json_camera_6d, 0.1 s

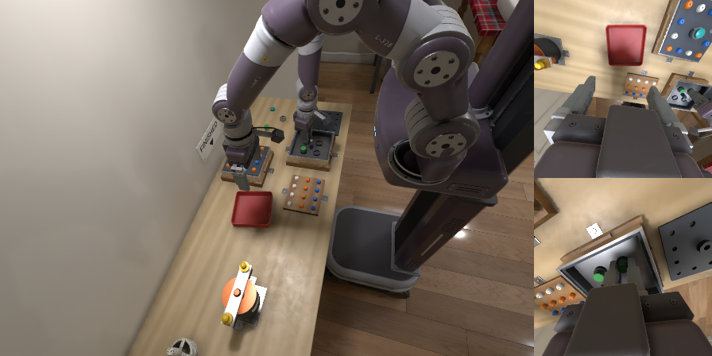R 152 -156 1020, 11 58 81, 52 -72 45, 19. L -45 -19 713, 12 58 80, 27 -80 54, 94. Base. Camera 800, -12 -58 -80
{"right": {"position": [0.152, -0.156, 1.020], "rotation": [-0.845, -0.369, 0.386, 0.522, -0.725, 0.450], "gripper": 0.019}, "left": {"position": [-0.045, -0.019, 0.713], "rotation": [-0.953, -0.154, 0.259, 0.275, -0.798, 0.536], "gripper": 0.094}, "base": [0.000, 0.000, 0.000]}

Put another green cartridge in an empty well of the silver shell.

{"right": {"position": [0.153, -0.152, 1.024], "rotation": [-0.845, -0.368, 0.388, 0.522, -0.725, 0.449], "gripper": 0.000}, "left": {"position": [-0.046, -0.019, 0.713], "rotation": [-0.953, -0.154, 0.260, 0.275, -0.798, 0.537], "gripper": 0.094}, "base": [0.000, 0.000, 0.000]}
